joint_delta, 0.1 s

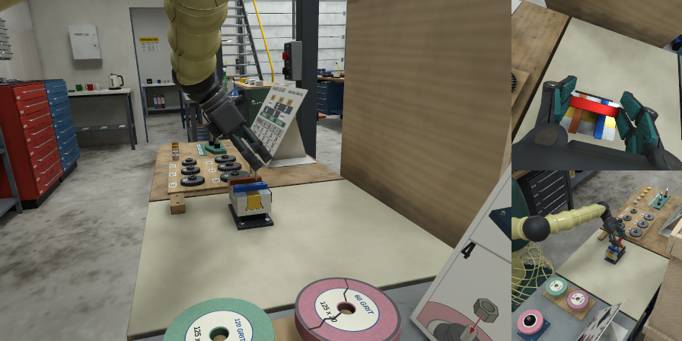R joints 118 23 60 102 77 72 102, 835 -38 150, 52 -21 -83, -37 -93 0, 75. Torso joints 589. Camera 394 -668 357, 54 78 -30, 81 -58 -3

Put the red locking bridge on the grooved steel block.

R500501500498501499497487
